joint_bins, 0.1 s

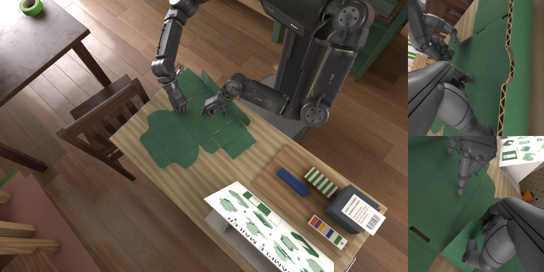R joints 56 35 -69 76 89 -54 -60, 568 -113 27, 16 -1 -99, 10 100 0, 9, tips 15 25 91, 15 54 92, 5 37 66, -9 34 55, -18 33 50. L joints 39 22 -69 104 15 -69 21, 483 -3 10, 22 22 -95, -69 72 1, 61, tips 12 11 103, 11 -90 103, 5 -37 62, -8 -33 56, -18 -33 50. Torso joints 732. Base. Camera 779 454 1071, -17 -36 -92, -75 65 -11

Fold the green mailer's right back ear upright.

128 128 128 127 128 128 128 26 128 128 128 128 128 128 128 128 128 128 128 128 128 128 128 128 128 128 128 128 128 128 192 128 128 128 128 128 128 128 128 128 128 128 128 128 128 128 128 128 128 128
